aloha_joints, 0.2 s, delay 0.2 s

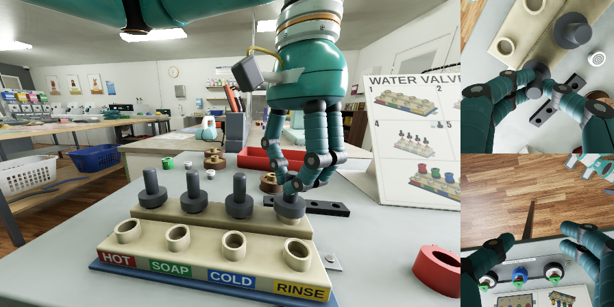R joints 101 89 -65 116 115 -101 -68, 361 -292 242, 1 0 -100, -52 86 0, 49, tips 0 -34 146, 12 33 147, -12 33 147. L joints 98 66 -79 125 -79 81 151, 355 148 101, -1 -2 -100, 31 95 -2, 7, tips 0 12 145, 12 -11 146, -12 -12 146. Torso joints 484. Base. Camera 172 68 187, 66 70 -28, 73 -68 0
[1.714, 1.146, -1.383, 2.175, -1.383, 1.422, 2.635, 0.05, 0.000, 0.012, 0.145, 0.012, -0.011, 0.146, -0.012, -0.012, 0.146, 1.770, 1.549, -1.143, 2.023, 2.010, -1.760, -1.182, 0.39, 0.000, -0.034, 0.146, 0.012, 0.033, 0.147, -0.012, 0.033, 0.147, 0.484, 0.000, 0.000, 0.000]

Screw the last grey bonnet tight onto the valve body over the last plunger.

[1.681, 1.139, -1.339, 2.168, -1.395, 1.450, 1.746, 0.00, 0.000, 0.001, 0.140, 0.012, 0.000, 0.141, -0.012, -0.003, 0.143, 1.775, 1.551, -1.140, 2.025, 2.012, -1.763, -1.179, 0.40, 0.000, -0.035, 0.146, 0.012, 0.033, 0.147, -0.012, 0.033, 0.147, 0.483, 0.000, 0.000, 0.000]
